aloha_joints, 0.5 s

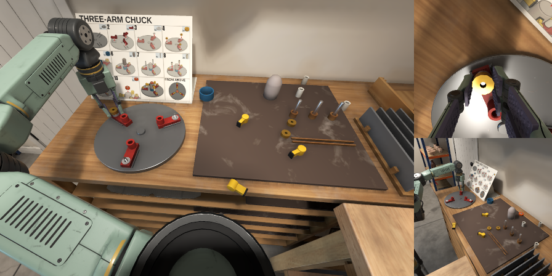R joints -72 101 84 81 80 98 -41, 724 298 912, 0 0 -100, 52 -85 0, 27. Torso joints 613. Camera 232 -4 1337, 63 -4 -78, -6 -100 0
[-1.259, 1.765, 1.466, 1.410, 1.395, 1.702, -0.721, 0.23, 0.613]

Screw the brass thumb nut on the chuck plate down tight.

[-1.252, 1.733, 1.430, 1.404, 1.432, 1.734, 0.342, 0.15, 0.613]
